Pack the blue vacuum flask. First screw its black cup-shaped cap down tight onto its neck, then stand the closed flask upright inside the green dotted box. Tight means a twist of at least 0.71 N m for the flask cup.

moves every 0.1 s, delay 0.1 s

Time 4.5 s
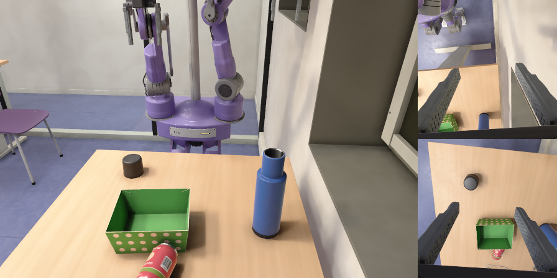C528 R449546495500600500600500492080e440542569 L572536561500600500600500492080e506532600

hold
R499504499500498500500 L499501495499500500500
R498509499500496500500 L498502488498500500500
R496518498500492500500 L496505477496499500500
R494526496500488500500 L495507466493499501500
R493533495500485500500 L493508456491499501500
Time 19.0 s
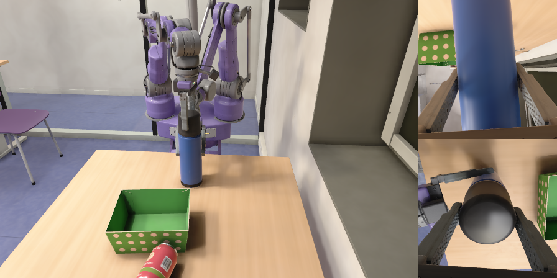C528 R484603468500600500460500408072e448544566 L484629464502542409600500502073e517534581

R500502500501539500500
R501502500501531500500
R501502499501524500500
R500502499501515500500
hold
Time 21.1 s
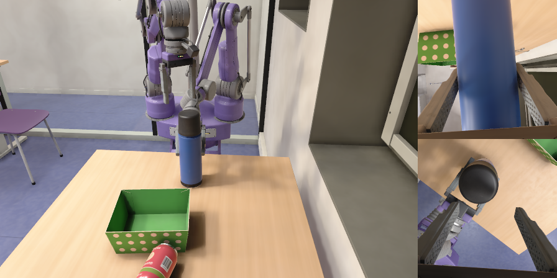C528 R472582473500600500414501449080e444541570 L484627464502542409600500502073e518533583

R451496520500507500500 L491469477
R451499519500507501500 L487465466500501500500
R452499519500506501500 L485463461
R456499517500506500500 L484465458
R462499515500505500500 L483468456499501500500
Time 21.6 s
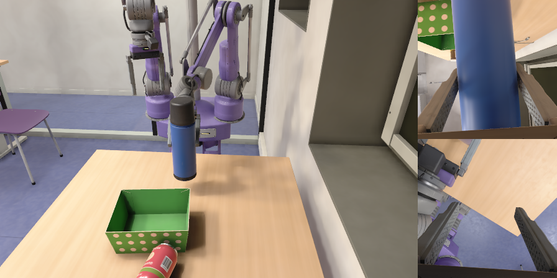C528 R446580483500600500408500460080e436534585 L478610449501543410600500502073e518533582

R472500511501504501500 L482474452
R481500508 L481480450499501500500
R490500503500501500500 L480490448
R497500501 L480497448499501500500
L481503452
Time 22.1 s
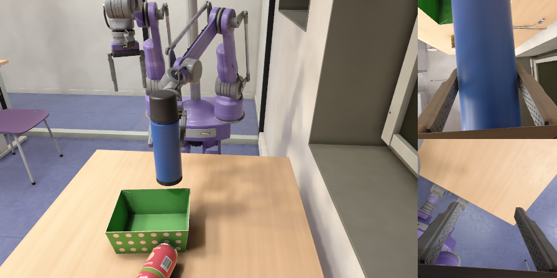C528 R435580487501600500406501465080e435533589 L468600422500543410600500500073e510541565

L484505458499501501500
L488505468
R500500501 L492503478
L495502490
hold
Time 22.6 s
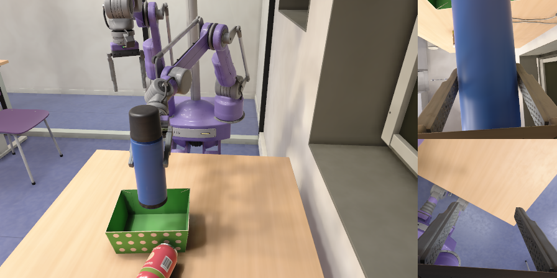C528 R435580487501600500406501465080e435533589 L461602404499542409600501499073e504551553

L499499501
hold
R500500500 L500500500
L500505500
L500512501
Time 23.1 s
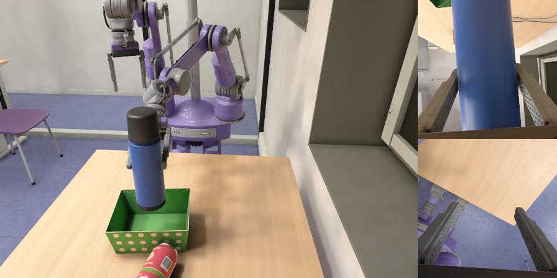C528 R435580487501600500406501465080e435533589 L461603404499542409600501499073e504551552

L500520501
L500527500
L500534500
L500537501
L500533501
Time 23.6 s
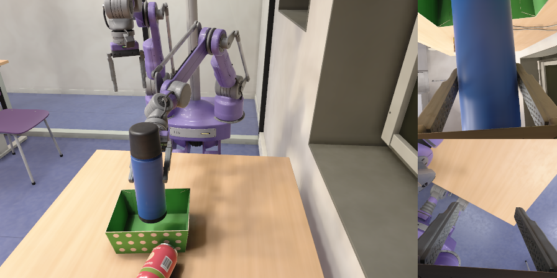C528 R435580487501600500406501465080e435533589 L461617404499542409600501499073e502555548

L500526500
L500518500
L500512501
L500506501
hold
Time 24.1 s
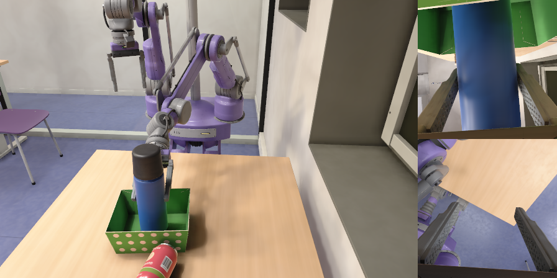C528 R435580487501600500406501465080e435533589 L461628404499542409600501499073e501559546

hold
L500500500500501500510
hold
L501499500500500500500
hold
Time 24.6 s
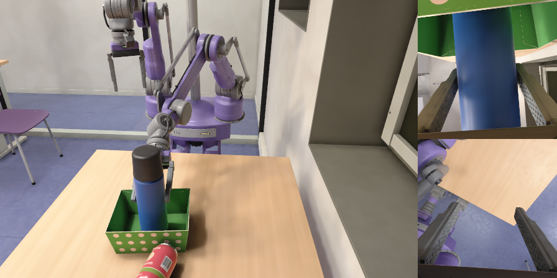C528 R435580487501600500406501465080e435533589 L461628404498542409600500498080e501559546

L500499501
L500497506
L500493512
L500488521
L500483529
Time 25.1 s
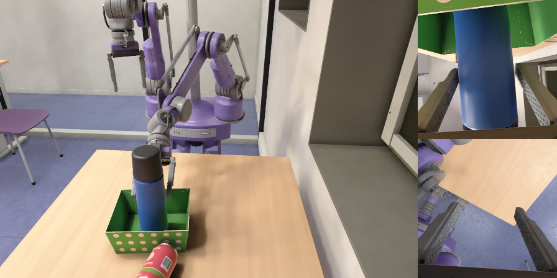C528 R435580487501600500406501465080e435533589 L461625409499542409600500499080e502554549

L500479536
L501476539
L500477538
L500481532
L500486524
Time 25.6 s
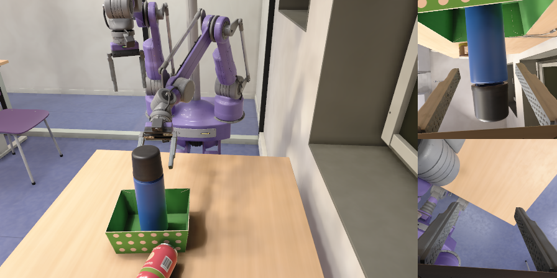C528 R435580488501600500406501465080e435533589 L461614428498542409600500499080e508542565

L500490516
L500495508
hold
hold
hold
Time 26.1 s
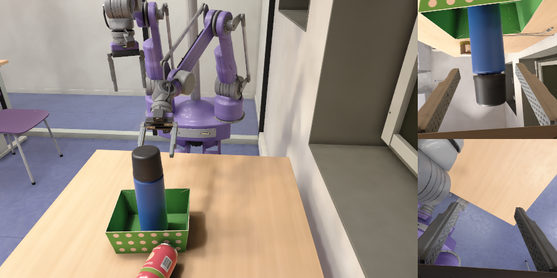C528 R435580487501600500406501465080e435533589 L461611433499542409600501499080e509540568

hold
hold
hold
hold
hold
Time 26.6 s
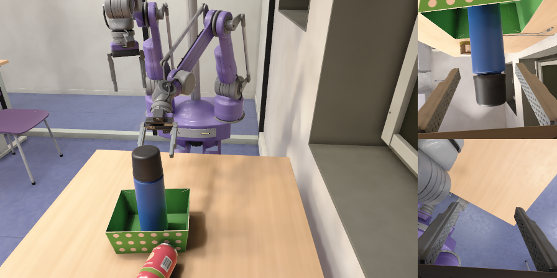C528 R435580487501600500406501465080e435533589 L461611433499542409600500499080e509540568

hold
hold
hold
hold
hold
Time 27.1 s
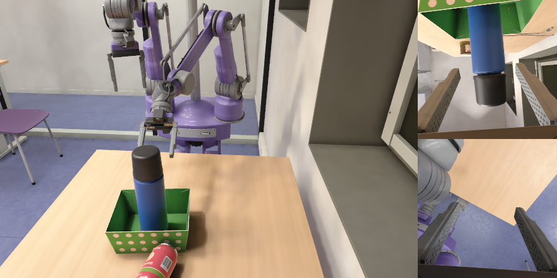C528 R435580487501600500406501465080e435533589 L461611433499542409600500499080e509540568

done
